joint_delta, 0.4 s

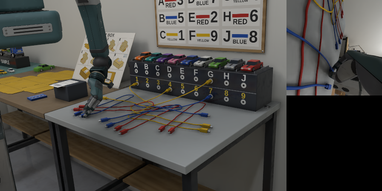R joints -47 83 83 67 126, 250 230 13, -64 3 -76, -5 -100 0, 0, tips 16 41 123, 15 62 126, 6 44 72. Torso joints 809. Base. Camera -28 -909 407, 41 87 -28, 89 -44 -7

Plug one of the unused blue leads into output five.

R502487514494498500t502521490i506471487m500500496 B500500500
